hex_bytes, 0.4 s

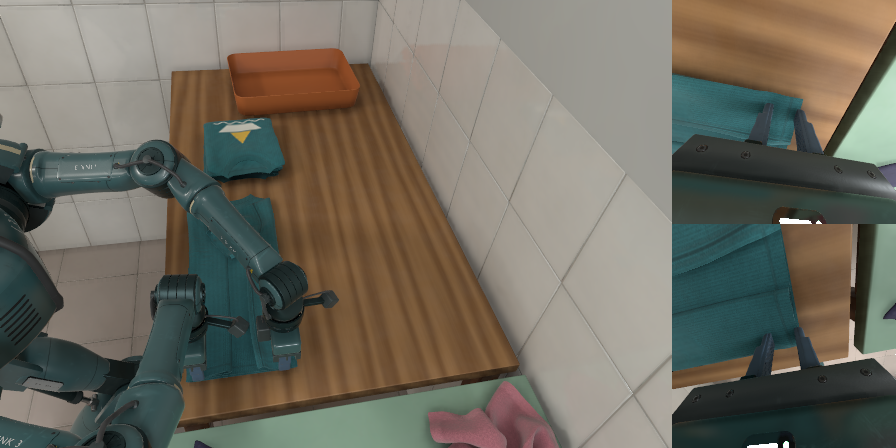R -195 850 479, 0 100 0, 19 0 -98, 30. L -43 851 506, -1 100 0, 19 0 -98, 30. Base. Camera 869, 5 70 71, 100 -6 0

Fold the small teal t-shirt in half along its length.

7FF800837800800800BA87FF80082D7FD80580EB97800800800
